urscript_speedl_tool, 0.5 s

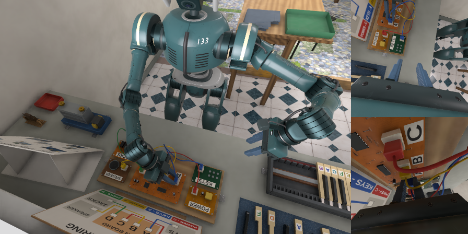R -48 719 247, 55 81 -19, 34 0 94, 19. L 217 556 293, -46 87 18, 34 -1 94, 38. Base. Camera 770, -4 79 61, 100 5 0

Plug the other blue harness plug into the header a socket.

speedl(in_tool([0.000, 0.000, 0.000, 0.00, 0.00, 0.00]), a=5) # right
rq_move(175) # right
speedl(in_tool([0.000, 0.000, 0.000, 0.00, 0.00, 0.00]), a=5) # left
rq_move(167) # left
set_base([0.000, 0.000, 0.000])
